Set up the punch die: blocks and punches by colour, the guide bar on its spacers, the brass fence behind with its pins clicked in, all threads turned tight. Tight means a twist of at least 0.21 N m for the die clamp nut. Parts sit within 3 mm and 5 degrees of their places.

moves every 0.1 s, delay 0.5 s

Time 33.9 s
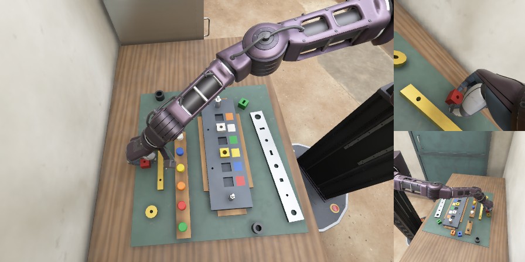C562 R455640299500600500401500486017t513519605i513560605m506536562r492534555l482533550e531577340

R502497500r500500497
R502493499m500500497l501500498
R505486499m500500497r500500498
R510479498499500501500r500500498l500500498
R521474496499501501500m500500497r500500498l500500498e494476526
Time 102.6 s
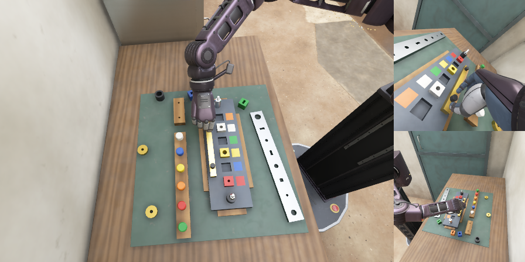C562 R502631326500600500508500400013t512522604i513558606m506537562r492534556l482533550e543566392

R492495522500520500500
R492497522500520500500
R493498521501520500500
R493500520501520500500
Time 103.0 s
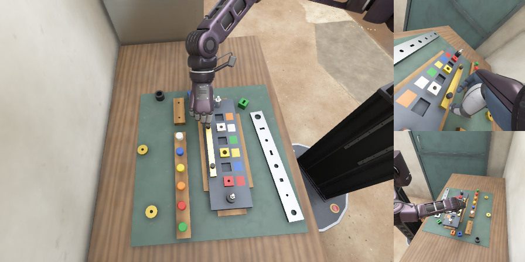C562 R500626329500600500496500400015t512520604i513559605m506536563r492534556l482533550e545564396

R493501520500520500500
R492503520500520500500
R493504520500520500500
R493505519500520500500
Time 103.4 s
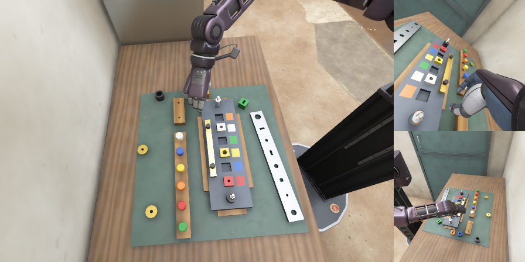C562 R497624339500600499468499405015t512520604i513559605m506536563r492534556l482533550e551562403

R493507520500520500500
R492510520501520500500
R492513520501520500500
R494516517500519500500
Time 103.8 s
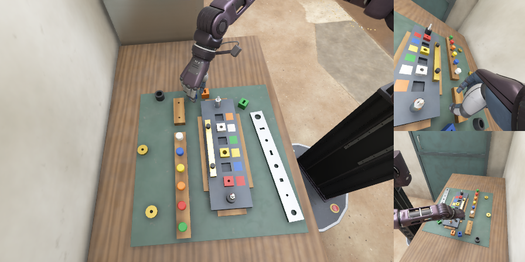C562 R494624348500600500442500418015t512520604i513559605m506536563r492534556l482533550e556562407

R496518512500516501500
R498514506500511501500e496500498
hold
hold
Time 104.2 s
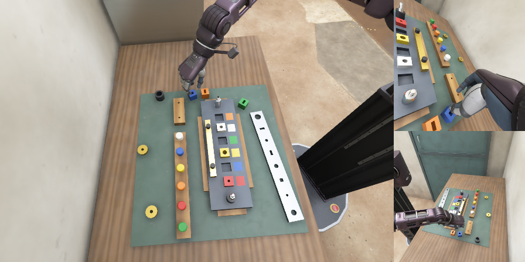C562 R491627356500600500422500438015t512520604i513559605m506536563r492534556l482533550e559563410

hold
R502505499
R502510499
R502514499501500499500
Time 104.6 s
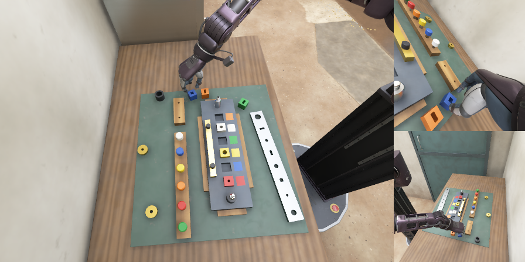C562 R489634362500600500410500457015t512520604i513559605m506536563r492534556l482533550e559564410

R501514499
R501509500
R501503500
hold
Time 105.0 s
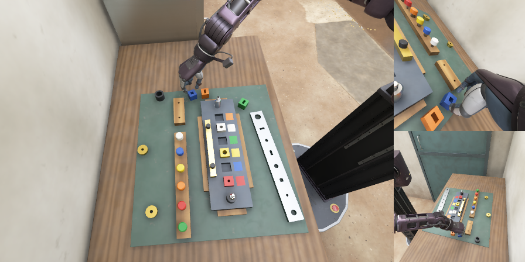C562 R489635362500600500409500458015t512520604i513559605m506536563r492534556l482533550e558564410

Rt501505500i500495500
R501500499
Rt500504500i500494500
Ri500496499
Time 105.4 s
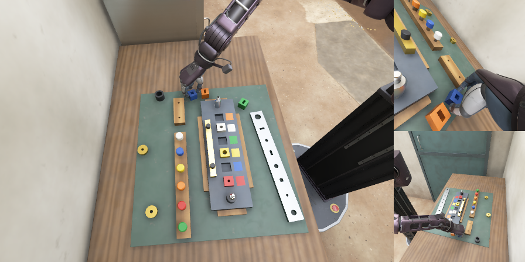C562 R489640362501600501409501458015t512520604i513559605m506536563r492534556l482533550e557565408

Rt501507498i501491497m500500498r500500498l500501498
Rt501512497i502487496m500500497l501500498
R501499499r500500497l501500498
R501497499t501513497m500500497l501500498
R501493499500499501500m500500497r500500498
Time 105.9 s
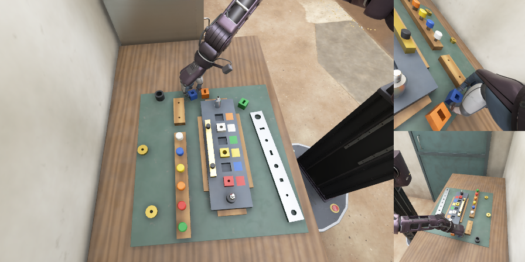C562 R489640362501600501409501458013t512521605i513557606m506536563r492534556l482533550e557565408

R501485497499496501500r500500498l500500498
R503477494498493500500m500500497r500500498l500500498
R507473484498489500500
R512473473498485501500m500500497r500500498l500501498
R515479463498482501500
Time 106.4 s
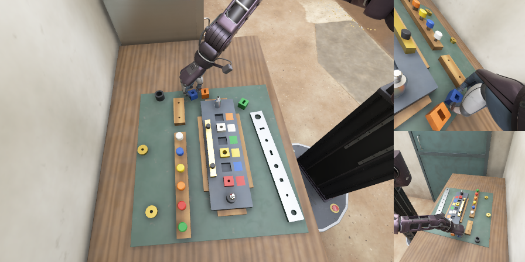C562 R489640362501600501409501458012t512522604i513556605m506537559r492534553l482533547e557565408

R516485459497480500500
R517490458497479499500m500501499r500501498l500501499
R517493460496480499500
R517496461496480499500e486497487
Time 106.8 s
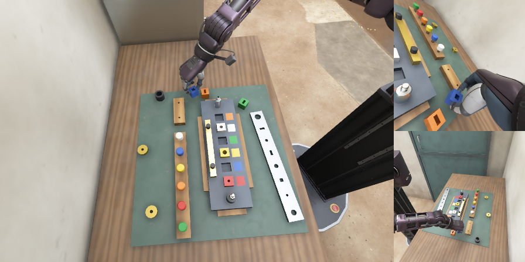C562 R491631358500600498415499447012t512522604i513556605m506537556r492534551l482533545e559563410

R517496461496480499500
R516497461497481499500
R517499461497480499500
R516499461497480499500m500500499r500501499l500500499
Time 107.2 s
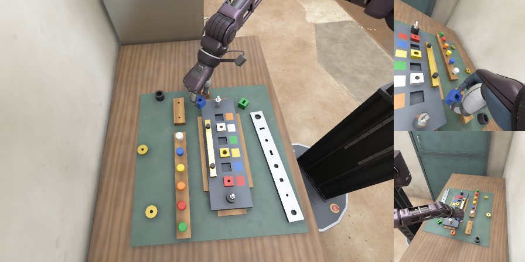C562 R497626342501600495433497425012t512522604i513556605m506537554r492534548l482534544e556562408

R517500460497480499500
R517503458497480498500e482506472
R518505457497480498500e482507469
R517508459498482498500
